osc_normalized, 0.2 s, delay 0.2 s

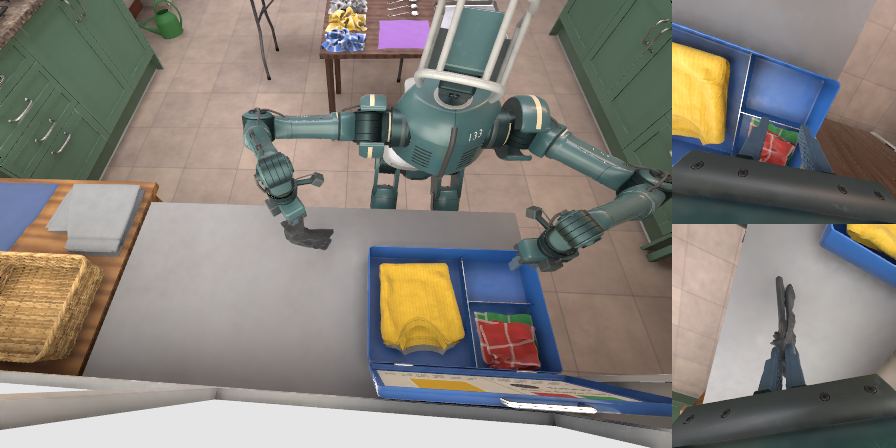R 354 -415 1029, -1 -1 -100, 80 61 -1, 6. L 432 186 965, 0 -1 -100, -10 100 -1, 41. Base. Camera 723 -242 1725, -46 -7 -89, -7 100 -5

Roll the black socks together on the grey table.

[0.052, -0.133, -0.032, -0.002, -0.001, -0.037, 0.89, 0.000, 0.000, 0.000, 0.000, 0.000, 0.000, 0.25, 0.000, 0.000, 0.000]
